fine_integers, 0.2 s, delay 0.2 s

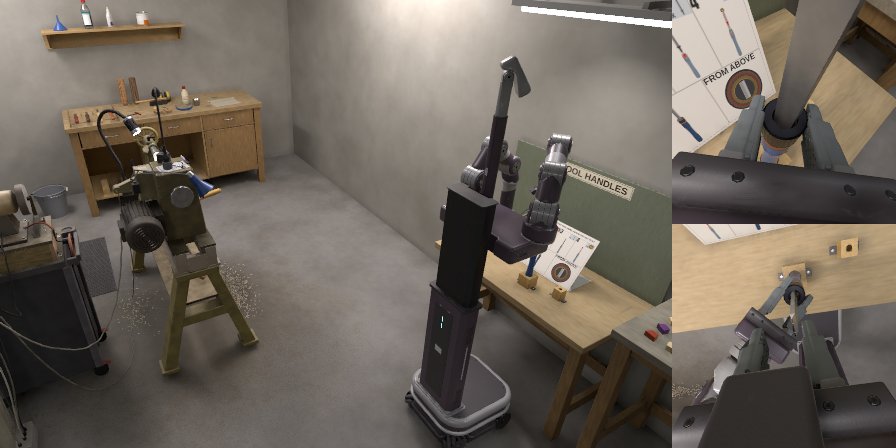R 437 77 444, 9 6 -99, 1 -100 -6, 36. L 442 66 277, 54 -63 -56, -76 -65 -1, 39. Base. Camera -1439 -1228 1524, 42 76 -49, 88 -48 0
43730,7711,44391,-30810,-101,-1370,3621,44155,6636,27689,22499,-10426,11956,3854,0,0,0

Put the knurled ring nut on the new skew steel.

43965,7045,42573,-31091,56,-1761,3621,44089,6637,27547,22554,-10456,11905,2861,11,3,-1
